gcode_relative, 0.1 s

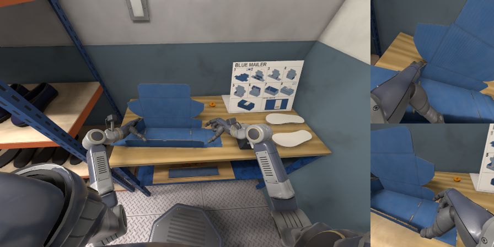R 491 -38 75, -12 63 -77, 98 20 0, 57, tips 15 -2 124, 15 96 126, 6 44 74, -10 40 66, -22 39 60. L 467 279 56, 26 -82 -51, -89 -41 21, 96, tips 18 37 105, 21 -130 107, 4 -131 108, -13 -131 104, -30 -123 86. Base. Camera 106 13 589, 63 11 -77, 17 -99 0

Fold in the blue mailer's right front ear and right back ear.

T1 G91 G1 X5.1 Y2.4 Z-10.6 A2.6 B0.4 C-0.9 S57.4
